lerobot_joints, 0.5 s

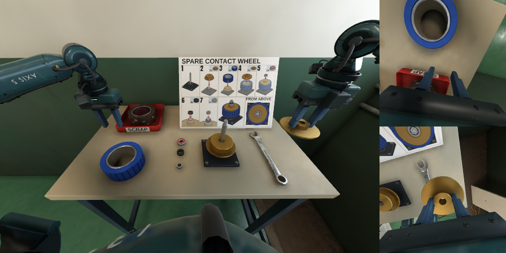R joints 129 51 -119 97 -67 90 32, 460 -282 144, 0 0 -100, 14 -99 0, 42. L joints 106 67 -93 106 -81 100 -130, 424 334 101, 0 1 -100, -18 98 0, 40. Torso joints 245. Base. Head 8 40. Camera 114 12 383, 76 11 -64, 14 -99 0
{"right_j1.pos": 129.2, "right_j2.pos": 51.2, "right_j3.pos": -119.2, "right_j4.pos": 97.2, "right_j5.pos": -66.6, "right_j6.pos": 90.1, "right_j7.pos": 31.8, "right_grip.pos": 38, "left_j1.pos": 105.5, "left_j2.pos": 67.2, "left_j3.pos": -92.5, "left_j4.pos": 106.3, "left_j5.pos": -81.1, "left_j6.pos": 99.7, "left_j7.pos": -129.8, "left_grip.pos": 37, "t1.pos": 245.2, "forward.pos": 0.0, "left.pos": 0.0, "turn_left.pos": 0.0, "pan.pos": 8.1, "tilt.pos": 40.0}

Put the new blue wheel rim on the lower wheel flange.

{"right_j1.pos": 129.3, "right_j2.pos": 51.1, "right_j3.pos": -119.2, "right_j4.pos": 97.1, "right_j5.pos": -66.5, "right_j6.pos": 90.2, "right_j7.pos": 31.8, "right_grip.pos": 29, "left_j1.pos": 109.6, "left_j2.pos": 79.8, "left_j3.pos": -93.4, "left_j4.pos": 128.9, "left_j5.pos": -76.8, "left_j6.pos": 100.4, "left_j7.pos": -121.7, "left_grip.pos": 37, "t1.pos": 245.0, "forward.pos": 0.0, "left.pos": 0.0, "turn_left.pos": 0.0, "pan.pos": 8.1, "tilt.pos": 40.0}
